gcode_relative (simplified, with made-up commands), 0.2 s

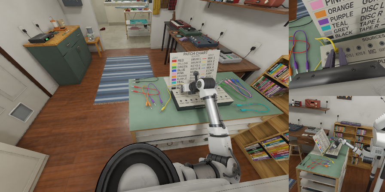R 719 -362 854, 63 1 -78, 1 -100 0, 13. Base. Camera 247 -9 1355, 66 -8 -75, -12 -99 0

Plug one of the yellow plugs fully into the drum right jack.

G91 G1 X0.1 Y-0.5 Z-4.8 A0.0 B0.0 C0.0 S0.0
